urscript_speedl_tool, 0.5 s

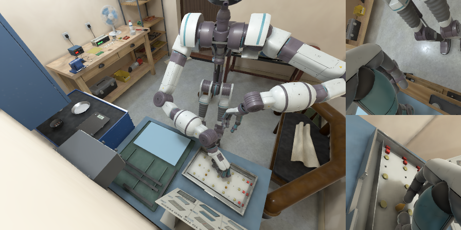R 187 976 370, -9 98 -20, 56 -11 -82, 8, tips 24 38 133, 26 79 135, 8 54 93. L 277 818 593, -21 90 -38, 39 -28 -88, 33, tips 21 -32 153, 30 -85 155, 6 -85 154. Base. Camera 992, -8 74 67, 99 10 0

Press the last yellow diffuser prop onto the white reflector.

speedl(in_tool([0.003, 0.004, -0.002, 0.07, -0.49, 0.01]), a=5) # right
rq_move(237) # right
set_thumb([0.000, 0.000, 0.000]) # right
set_index([0.000, 0.000, 0.000]) # right
set_middle([0.000, 0.000, 0.000]) # right
speedl(in_tool([0.000, 0.000, 0.000, 0.00, 0.00, 0.00]), a=5) # left
rq_move(185) # left
set_thumb([0.000, 0.000, 0.000]) # left
set_index([0.000, 0.000, 0.000]) # left
set_middle([0.000, 0.000, 0.000]) # left
set_base([0.000, 0.000, 0.000])
